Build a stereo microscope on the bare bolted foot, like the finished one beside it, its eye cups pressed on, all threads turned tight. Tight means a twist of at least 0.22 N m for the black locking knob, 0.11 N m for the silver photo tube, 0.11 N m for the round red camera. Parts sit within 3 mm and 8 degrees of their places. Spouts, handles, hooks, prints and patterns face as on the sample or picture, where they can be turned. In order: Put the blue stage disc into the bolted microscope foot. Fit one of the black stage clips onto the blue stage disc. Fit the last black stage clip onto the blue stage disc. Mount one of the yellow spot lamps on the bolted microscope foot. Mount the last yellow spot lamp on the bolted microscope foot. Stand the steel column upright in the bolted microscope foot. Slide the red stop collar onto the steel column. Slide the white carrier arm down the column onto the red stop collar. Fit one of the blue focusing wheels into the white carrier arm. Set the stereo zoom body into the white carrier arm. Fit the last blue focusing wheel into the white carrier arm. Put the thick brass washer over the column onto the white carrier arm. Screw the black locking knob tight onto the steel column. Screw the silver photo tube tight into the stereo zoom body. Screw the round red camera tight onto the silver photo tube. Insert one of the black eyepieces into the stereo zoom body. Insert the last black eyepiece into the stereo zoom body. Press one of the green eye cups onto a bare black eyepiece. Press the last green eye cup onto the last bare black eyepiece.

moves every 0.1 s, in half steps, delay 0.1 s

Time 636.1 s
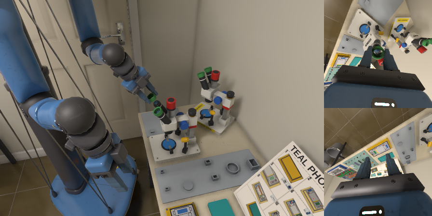C541 R474630325532595496513500599044e402607377 L487634418551585510562455564033e418607479

L508512500
hold
hold
hold
hold
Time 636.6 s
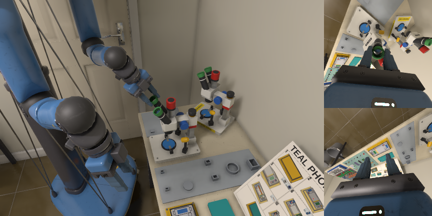C541 R474629326532595496513500599044e402607377 L489636417551585510562455564033e419607477

L504508501
L508514503
L508514503
L507512501
hold
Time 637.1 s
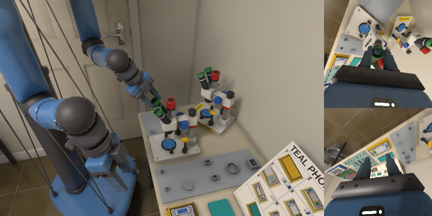C541 R474629326532595496513500599044e402607377 L490638418551585510562455564033e419607477

hold
L504506501
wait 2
L506510503
L508516503
L513520504
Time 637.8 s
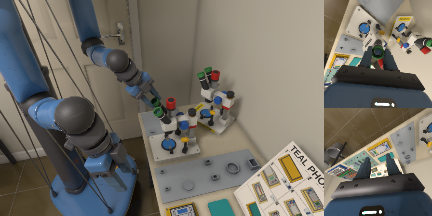C541 R473629326532595496513500599044e402607377 L490638417552585510562455564033e419607477

L516522504
L517526506
L518530504
L520532506
hold
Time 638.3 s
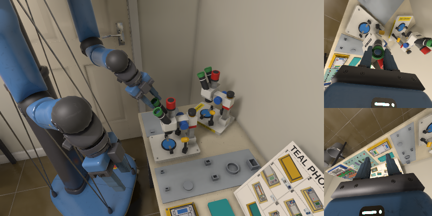C541 R472629326532595496513500599044e402607377 L490639417552585510561455565033e419606477

hold
hold
L516522504
L510516504
L506508503
L503502503
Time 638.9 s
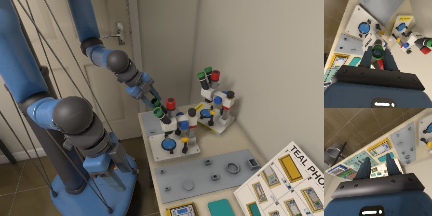C541 R473629326532595496513500599044e402607377 L491639418552585510562455565033e419607478

L499496501
L494492500
L494492500
hold
hold
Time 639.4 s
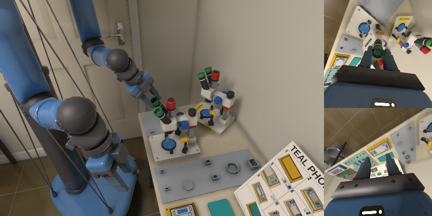C541 R474629326532595496513500599044e402607377 L490638417551585510562455564033e419607478

L499498501
hold
hold
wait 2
L501506501
L506512503
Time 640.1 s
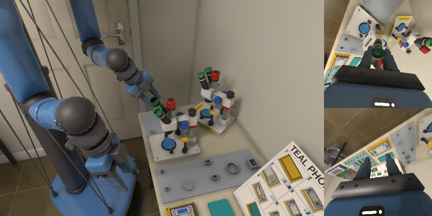C541 R474629326532595496513500599044e402607377 L490637417551585510562455564033e419607478

hold
L501502501
hold
hold
L501502501500500500510
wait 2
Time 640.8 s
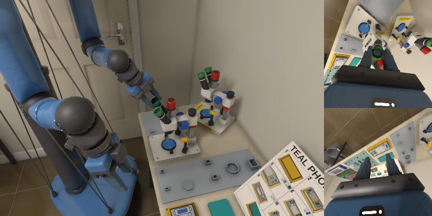C541 R474629326532595496513500599044e402607377 L491639418552585510562455564033e419607478

hold
hold
L499500499
hold
hold
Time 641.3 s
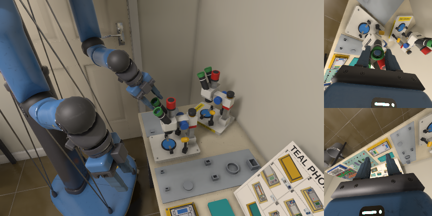C541 R474629326532595496513500599044e402607377 L491639418551585510562455564043e419607478

hold
L490484499
L482468499
L476462504
L470462515501500501540
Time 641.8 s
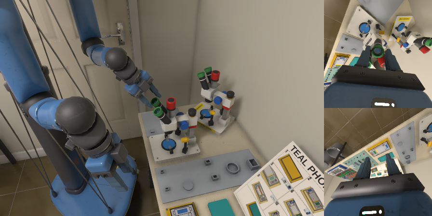C541 R474629326532595496513500599044e402607377 L488635418552585510562455564043e418607478

L467472541501500501540
L469484562500500500540
L471494571500500500540
L474496568500500500531
L480496551
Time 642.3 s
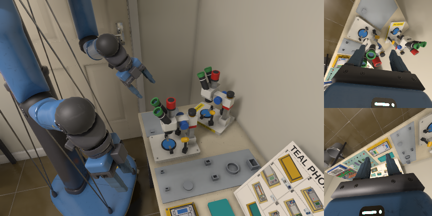C541 R474629326532595496513500599044e402607377 L480629431551585510562455564085e410607492

L484496532
L493498516
hold
hold
hold
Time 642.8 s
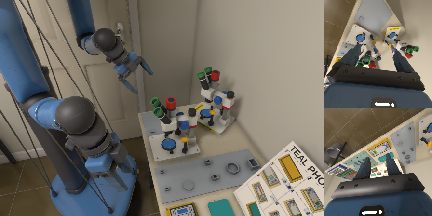C541 R474629326532595496513500599044e402607377 L477629438551585510562455564094e408606496

hold
hold
hold
hold
hold
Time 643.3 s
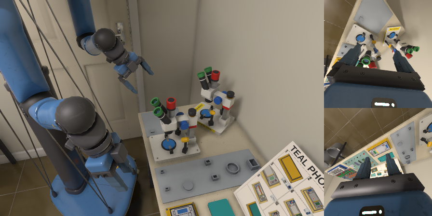C541 R474629326532595496513500599044e402607377 L477629438551585510562455564094e408606496

hold
hold
hold
hold
hold
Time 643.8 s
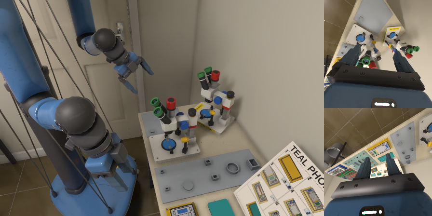C541 R474629326532595496513500599044e402607377 L477629438551585510562455564094e408606496

done
